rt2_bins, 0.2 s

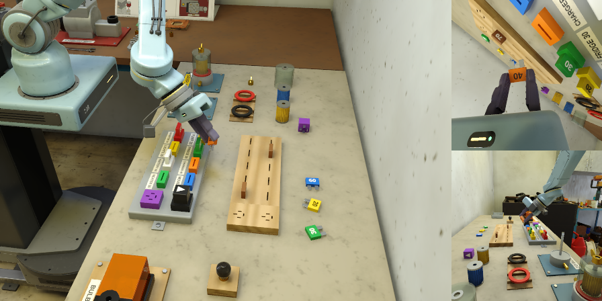R 565 -254 95, 62 -21 -76, -55 57 -61, 27. Camera 709 -975 620, -11 79 -61, 99 14 0

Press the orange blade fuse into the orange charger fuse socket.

0 124 127 128 150 118 112 254
